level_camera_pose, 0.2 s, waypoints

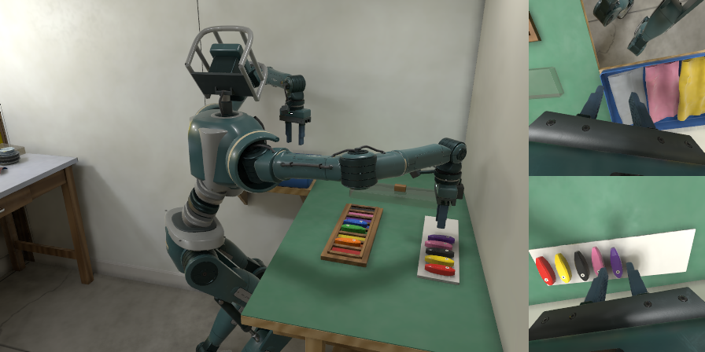R 485 582 1118, -2 100 0, 27 0 96, 33. L 102 469 1575, 0 100 -1, -76 0 66, 45. Base. Camera 658, -1 36 93, 100 3 0
R621645529498600500527500596033 L525617644500600499424500566045 B500500500

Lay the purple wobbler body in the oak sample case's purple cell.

R623649528499600500527501596033
